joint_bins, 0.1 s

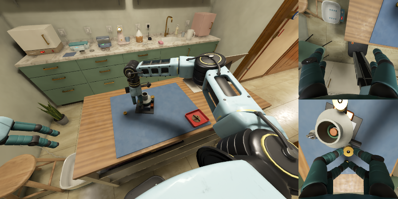R joints 98 36 -106 86 -83 79 59, 528 -169 117, 0 0 -100, -99 17 0, 17, tips 19 -16 130, 19 17 131, -19 6 127, -19 -6 127. L joints 131 62 -104 125 -62 98 -28, 352 213 296, 0 0 -100, 0 -100 0, 112, tips 19 66 131, 19 -66 131, -19 -66 131, -19 66 131. Torso joints 737. Base. Head -28 47. Camera 124 -38 577, 60 -33 -73, -47 -88 0

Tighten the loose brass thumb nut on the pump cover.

128 127 128 127 128 129 132 7 128 128 128 128 128 128 128 128 128 128 128 128 128 128 128 128 128 128 128 255 128 128 128 128 128 128 128 128 128 128 128 128 128 128 128 128 128 128
